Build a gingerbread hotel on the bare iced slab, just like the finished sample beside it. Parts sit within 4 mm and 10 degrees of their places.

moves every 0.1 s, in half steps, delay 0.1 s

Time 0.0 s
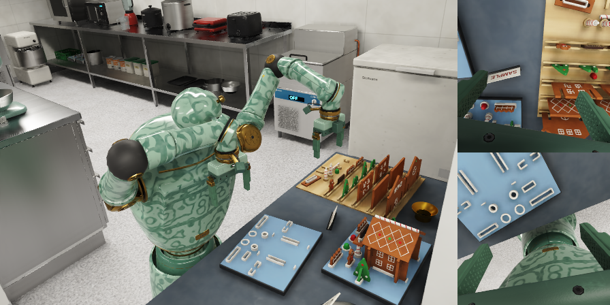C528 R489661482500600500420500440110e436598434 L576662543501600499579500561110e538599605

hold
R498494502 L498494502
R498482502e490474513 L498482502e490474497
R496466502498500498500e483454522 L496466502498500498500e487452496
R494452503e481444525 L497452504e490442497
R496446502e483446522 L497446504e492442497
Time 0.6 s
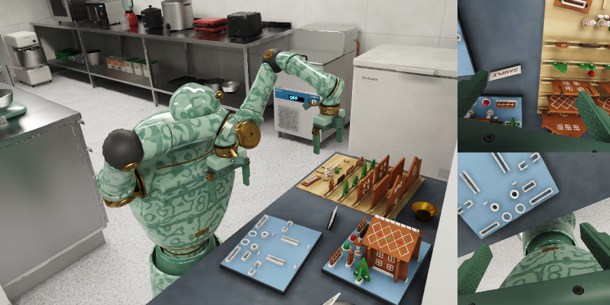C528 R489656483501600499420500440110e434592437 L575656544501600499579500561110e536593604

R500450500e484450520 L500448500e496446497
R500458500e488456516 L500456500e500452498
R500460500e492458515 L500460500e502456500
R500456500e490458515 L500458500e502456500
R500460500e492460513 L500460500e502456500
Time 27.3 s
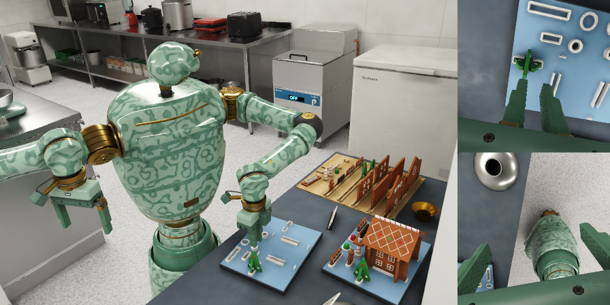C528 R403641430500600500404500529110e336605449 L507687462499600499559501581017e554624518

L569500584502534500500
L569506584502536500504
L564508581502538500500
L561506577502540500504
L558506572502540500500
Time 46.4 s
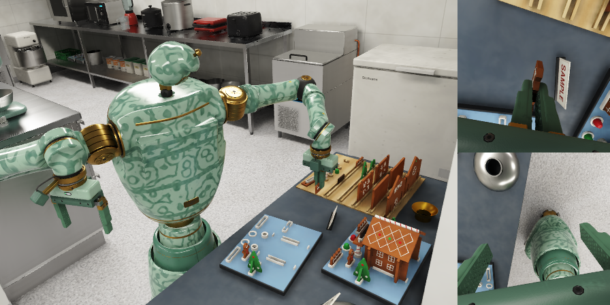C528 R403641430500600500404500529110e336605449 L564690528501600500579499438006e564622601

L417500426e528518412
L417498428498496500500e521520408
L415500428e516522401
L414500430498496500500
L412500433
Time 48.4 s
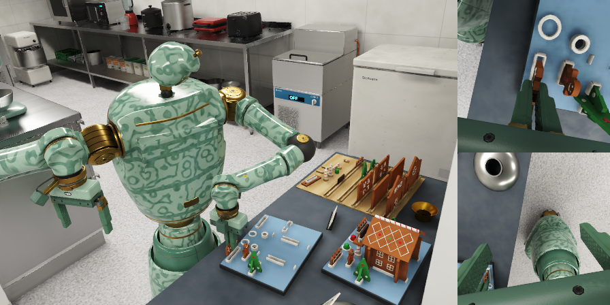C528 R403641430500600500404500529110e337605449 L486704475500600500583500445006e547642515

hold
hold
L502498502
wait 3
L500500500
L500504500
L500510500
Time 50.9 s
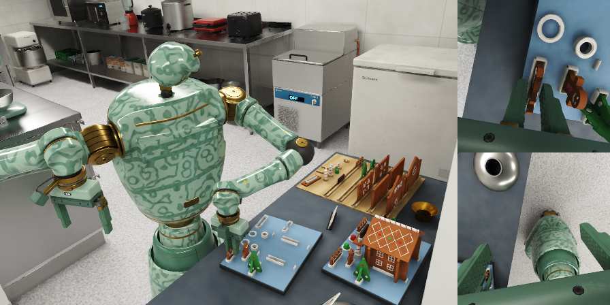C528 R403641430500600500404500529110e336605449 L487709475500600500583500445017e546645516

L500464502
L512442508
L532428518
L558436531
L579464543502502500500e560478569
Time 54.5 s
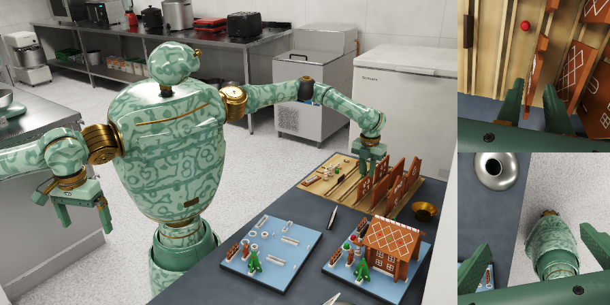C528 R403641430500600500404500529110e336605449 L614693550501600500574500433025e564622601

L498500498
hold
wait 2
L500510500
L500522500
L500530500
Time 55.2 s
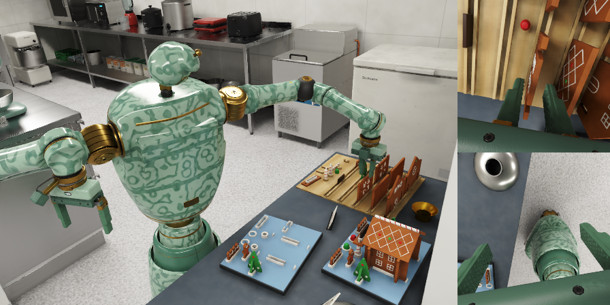C528 R403641430500600500404500529110e336605449 L613693549501600500574500433025e565622600

L500530500
L500524500
L500516500
hold
hold
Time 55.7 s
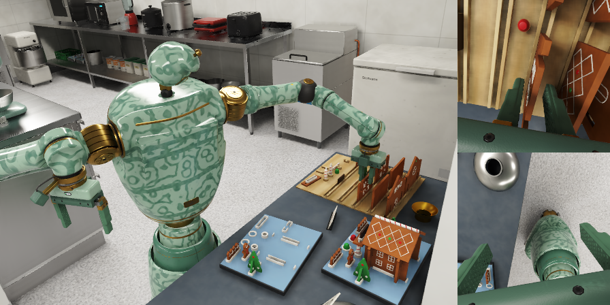C528 R403641430500600500404500529110e336605449 L614700549500600500574500433025e565624599

hold
L500500500500498500497
hold
L498500500500500500497
hold
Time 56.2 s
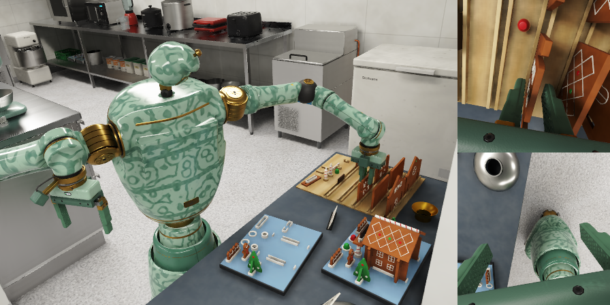C528 R403641430500600500404500529110e336605449 L614701549501600500575500434022e565624599

L500498502500500500497
hold
L500498500500500500497
hold
L498500500500500500497
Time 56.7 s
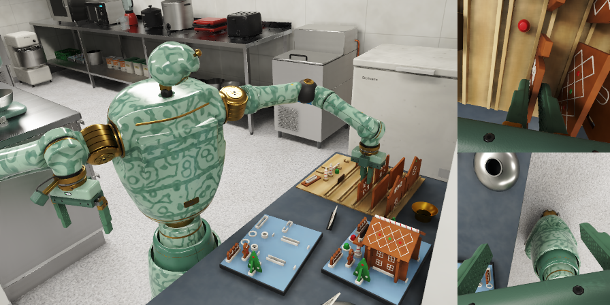C528 R404641430500600500404500529110e336605449 L614701549500600501575500434013e565624599

hold
L500500502500500500497
hold
hold
hold
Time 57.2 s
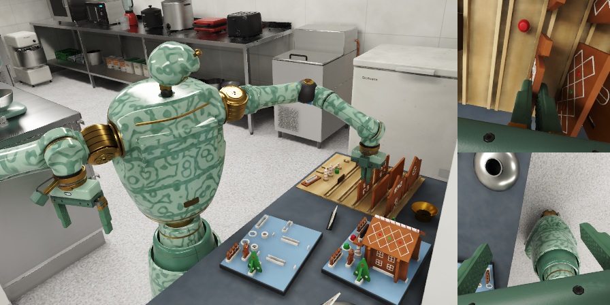C528 R403641430500600500404500529110e336605449 L614701549500600501575500434006e565624599

L500498500500500500497
hold
hold
L498482500500500500506
L495464497
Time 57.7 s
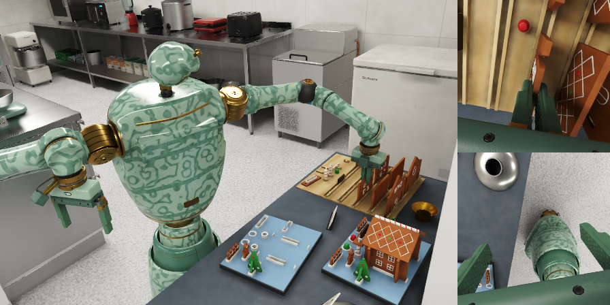C528 R404641430500600500404500529110e336605449 L614701549500600501575500433005e565624599

L483446485500496500500
L465436471500490500506
L445444452500480500500
L430458439500472500500
L422468433500466500500
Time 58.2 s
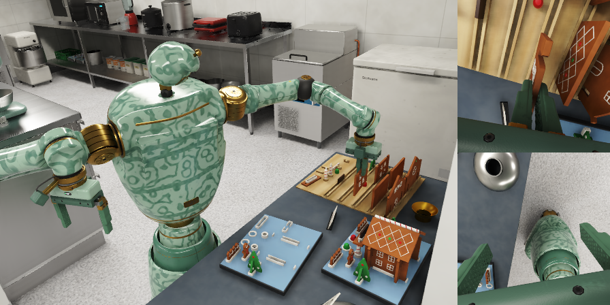C528 R403641430500600500404500529110e336605449 L605687541501600500582499442006e564621601

L422474433500464502500
L425476434498462502500
L429478437498462502500e514496468
L433480443500462500500e514498460
L437480444500462500500
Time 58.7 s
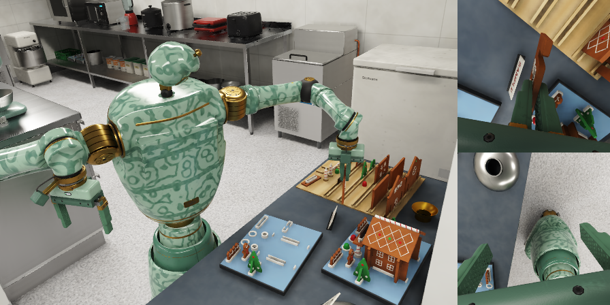C528 R404641430500600500404500529110e337605449 L586681525500600500595500470006e567622595

L438488448500462502500
L440492447500460500500
L440496449500460500500
L440498447498462500500
L440498449498462500500
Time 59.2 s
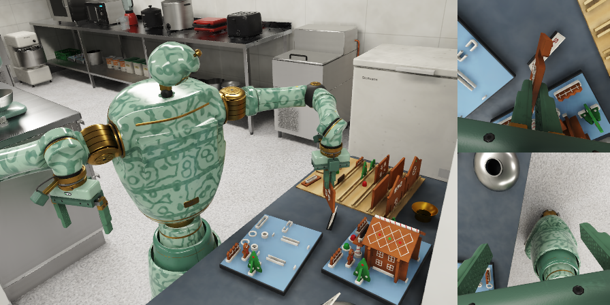C528 R403641430500600500404500529110e337605449 L568678509501600501600499509006e570623583

L440500449500462500500
L442502449500462500500
L440504447498460500500
L438506448498462500500
L435506444500462500500
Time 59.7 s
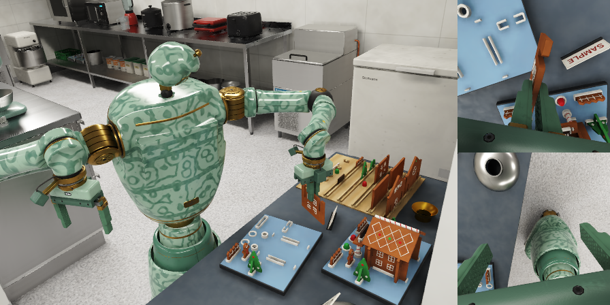C528 R404641430500600500404500529110e336605449 L552679495501600500590499544006e572623566

L434508440500460500500
L432510439498460500500
L427510436498462500500
L420512433498464500500
L420520431498468500500
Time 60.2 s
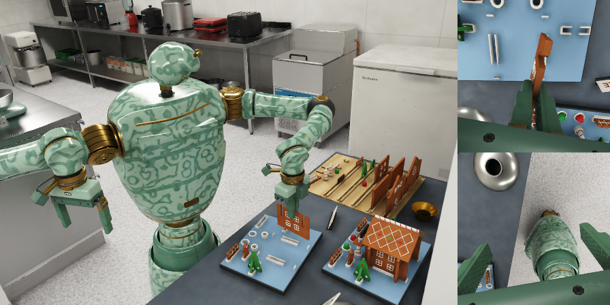C528 R404641430500600500404500529110e336605449 L533681478500600501569499573006e568623544

L430528437498474500500
L452538459498484500500
L473544479498492500500
L491528494
L498510500
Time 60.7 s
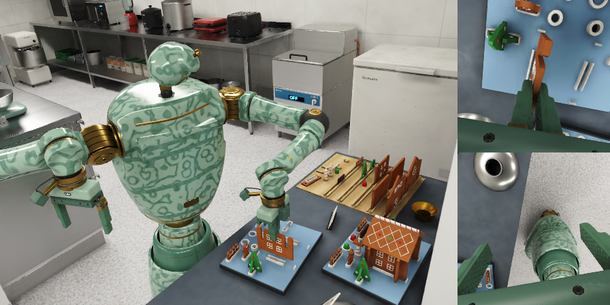C528 R403641430500600500404500529110e336605449 L519691466500600500555500583006e559626526

L500500502500500500500
hold
hold
L502502500
L504506501
L504508501
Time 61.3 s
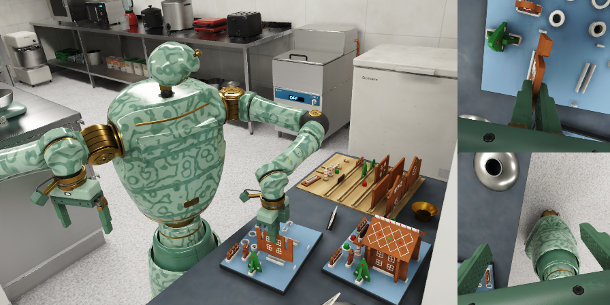C528 R403641430500600500404500529110e336605449 L520691466500600500555500583006e559627526

L502508502
L500508500
L500508500
L500508502
L500510502
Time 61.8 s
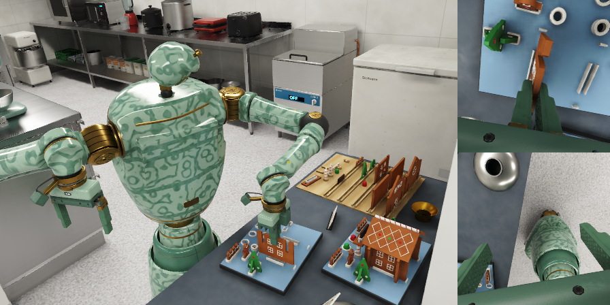C528 R403641430500600500404500529110e336605449 L520694466500600500555500583006e559629526

L500508500
L500508500
L500508500
L500508502
hold
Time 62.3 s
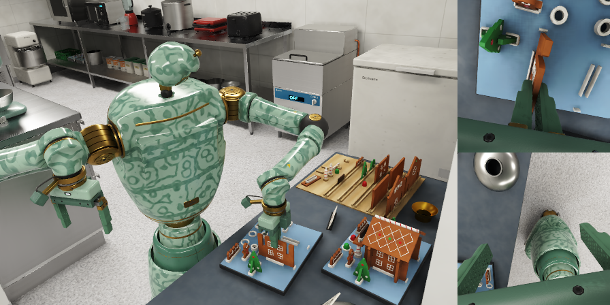C528 R403641430500600500404500529110e336605449 L520697466500600500555500583006e559630526

hold
L500500500
hold
L500500500500500500511
hold
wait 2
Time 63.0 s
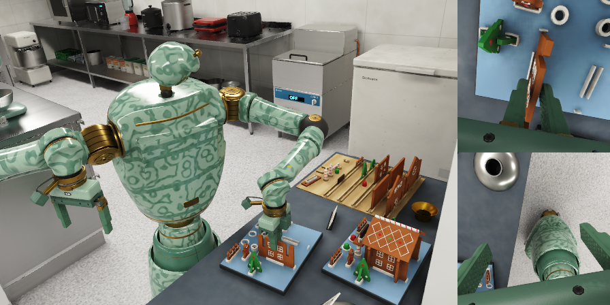C528 R403641430500600500404500529110e336605449 L520697466500600500555500583017e559631526

L500494502
L500474502
L503450504
L516432519500504502500
L535428540502510502500
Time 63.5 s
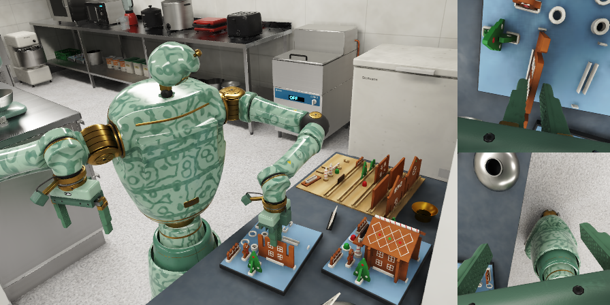C528 R403641430500600500404500529110e336605449 L521692466500600500555500583017e560627527

L556452560504516501500
L569480575506524501500
L575496584508528500500
L575502586508530500504
L575502586509534502500
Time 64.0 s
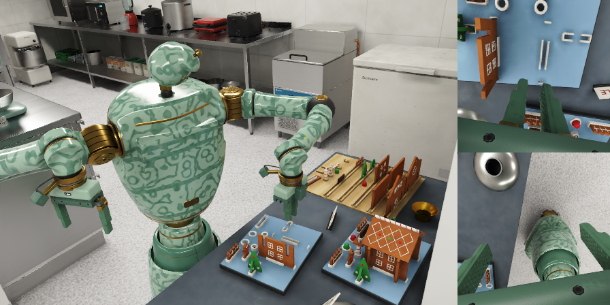C528 R404641430500600500404500529110e336605449 L536682482500600503569498573017e568621545

L577502584511536502504
L577502584510536500500
L577502584510538500500
L577502582510538500500
L576502580510538500500
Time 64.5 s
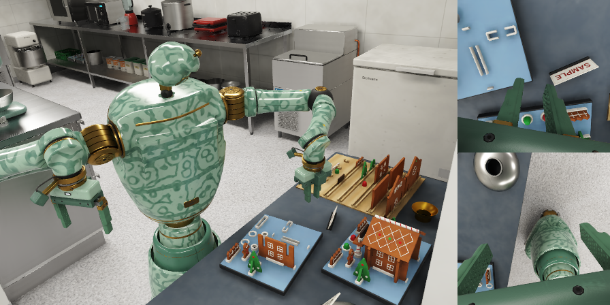C528 R403641430500600500404500529110e336605449 L554682502501599510587494550025e572622569

L575500576509538502500
L575500576511538502500
L575502574510538500500
L575502572508536500500
L576500572508536500500
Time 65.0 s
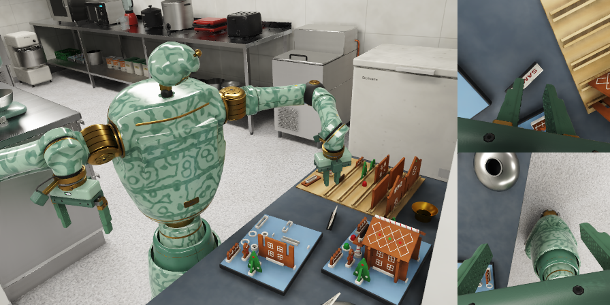C528 R403641430500600500404500529110e336605449 L577683525505598518599493512025e569622587

L578500571508538500500
L580500571510538500500
L582500570510538500500
L584500570508536498500
L587500572508538498500
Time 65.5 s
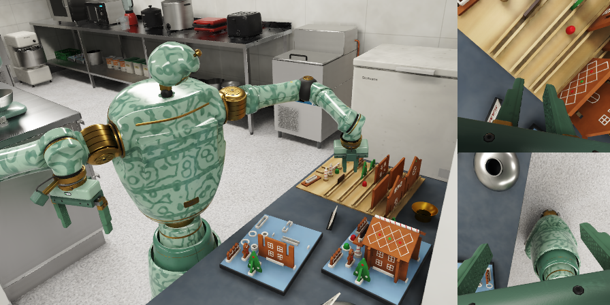C528 R403641430500600500404500529110e336605449 L598683544511597523597494477025e566621599

L587500572508536500500
L586500570508534500500
L588500569506532499500
L588502569506530499500
L584512568506526499500
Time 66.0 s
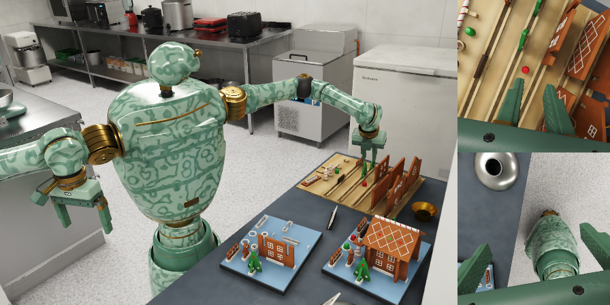C528 R403641430500600500404500529110e336605449 L622683564518595525585498447025e563620603

L576526560504522499500
L553538540502514498500
L526544519502506498500
L509528506
hold
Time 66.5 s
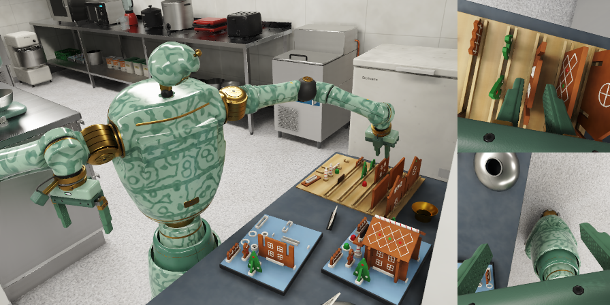C528 R404641430500600500404500529110e336605449 L638691578522594526575500434025e565623599

hold
hold
L500512498500502498500
L499524496
L500530498
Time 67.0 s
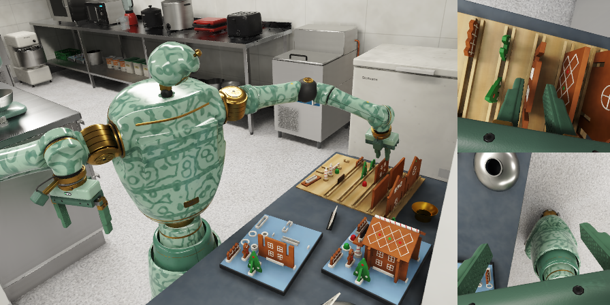C528 R403641430500600500404500529110e336605449 L638693577523594525575500433025e565623599

L500528500
L500524500
L500516500
L500508500
hold
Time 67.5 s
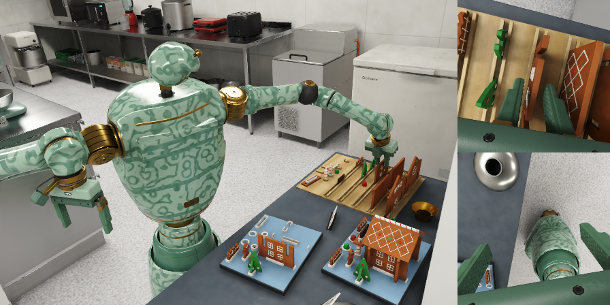C528 R404641430500600500404500529110e336605449 L639700577524594525574499433025e566625597

hold
L498498500500500500497
hold
L500498500500500500497
hold
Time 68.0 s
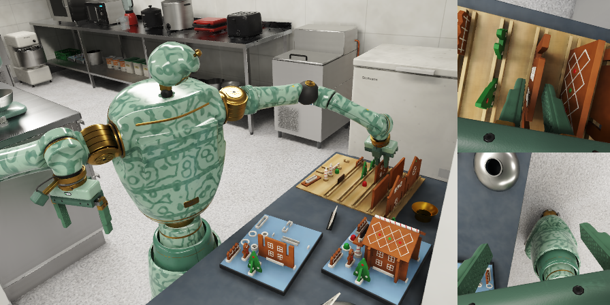C528 R403641430500600500404500529110e336605449 L639700577524594525574499433019e566625597

L500500500500500500497
hold
L500500500500500500497
hold
L498498500500500500497
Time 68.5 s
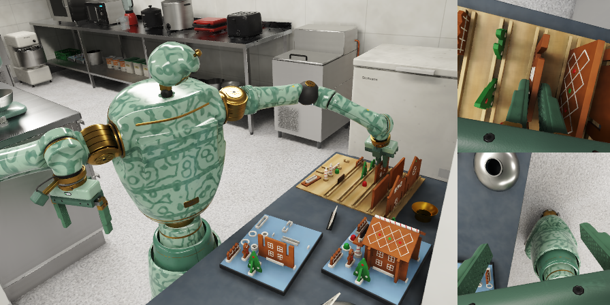C528 R403641430500600500404500529110e336605449 L639700577524594525574500433013e566625597

hold
L500498502500500500497
hold
L500500500500500500497
hold
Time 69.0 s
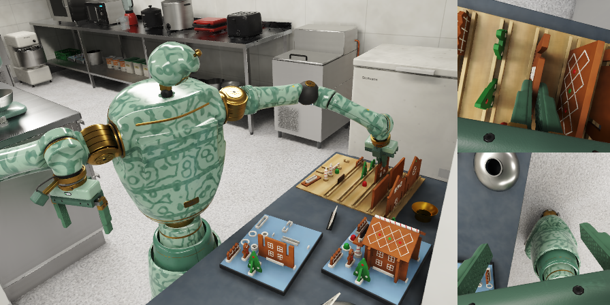C528 R404641430500600500404500529110e336605449 L639700577523594526574500433006e566625597

hold
L498482500500500500506
L495464497
L483446487500494498500
L463438471500488500506
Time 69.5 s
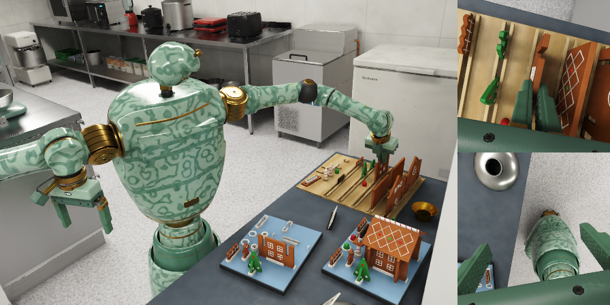C528 R404641430500600500404500529110e336605449 L638695577523594526575500433006e565624598

L439444454500478500500
L422462443500470500500
L416472440500464502500
L414474441500462502500
L414476442500460502500
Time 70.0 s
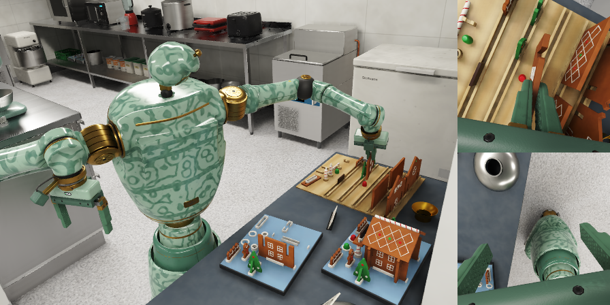C528 R403641430500600500404500529110e336605449 L620683563517594530589499454006e564621602

L419478446500460502500
L423478447500460502500e513498475
L423478447500460502500e511494475
L423484447498460500500
L423494447500460502500
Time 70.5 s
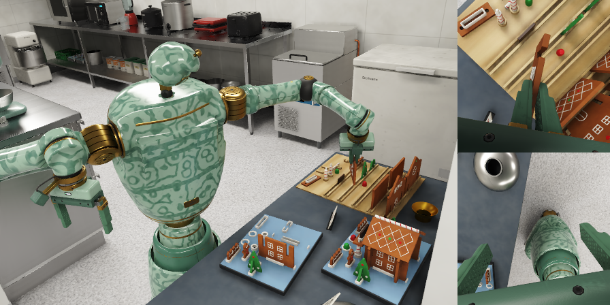C528 R404641430500600500404500529110e337605449 L599678548505594534599499489006e566621597

L425498444500460502500
L424500442500460502500
L424500440500462502500
L426500440498462500500
L426500438498460500500
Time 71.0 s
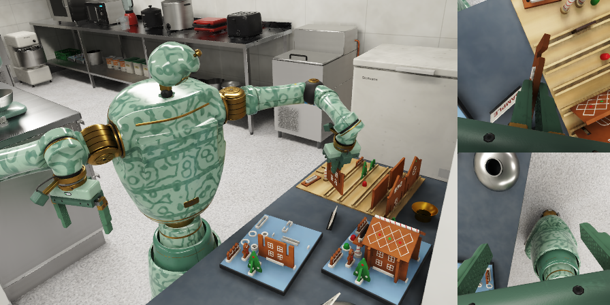C528 R403641430500600500404500529110e336605449 L579677533493594533597499524006e569621587

L425502436500460502500
L424506430500460502500
L425510428498462500500
L425510424498462500500
L422512420498462500500
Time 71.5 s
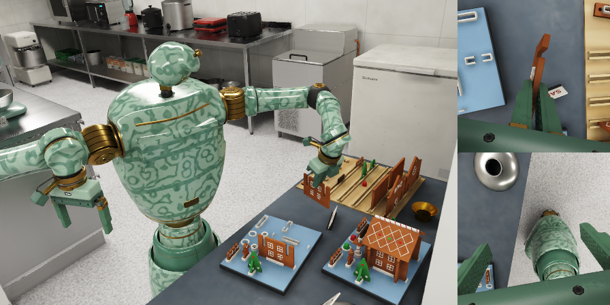C528 R403641430500600500404500529110e336605449 L559679514481594528582499557006e572621573

L421512417498462500500
L425514416498464500500
L427520417498470500500
L435530426498476500500
L454542448498484500500
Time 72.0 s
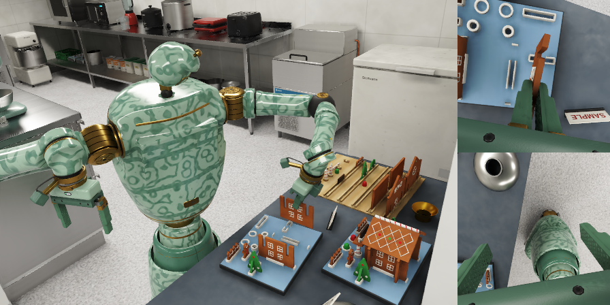C528 R403641430500600500404500529110e336605449 L540683494474594521562499579006e570623553

L476546472498492500500
L492530491498496500500
hold
L500500500
hold
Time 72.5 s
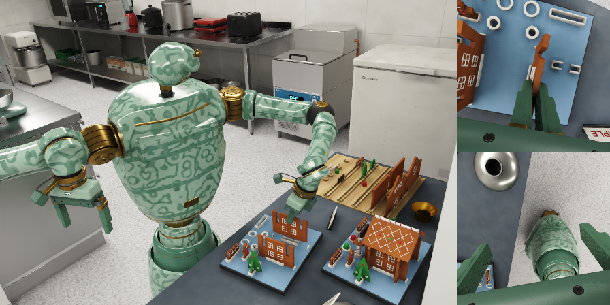C528 R403641430500600500404500529110e337605449 L534691487472594518555500584006e568628546

hold
L502502500
L502506500500502502500
L502510502
L502510502
L502510500498500500500
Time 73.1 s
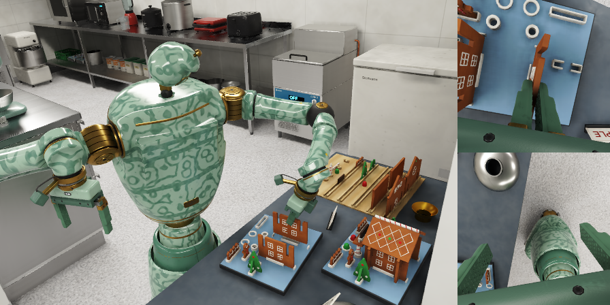C528 R403641430500600500404500529110e336605449 L534693486471594519556500583006e568629545

L500510500
L500510500
L500510500
L498510500
L500510500
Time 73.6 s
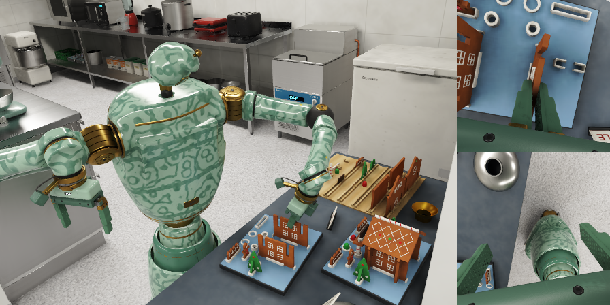C528 R403641430500600500404500529110e336605449 L534695486471594518556501583006e568630545

hold
hold
L500500500500500500511
hold
hold
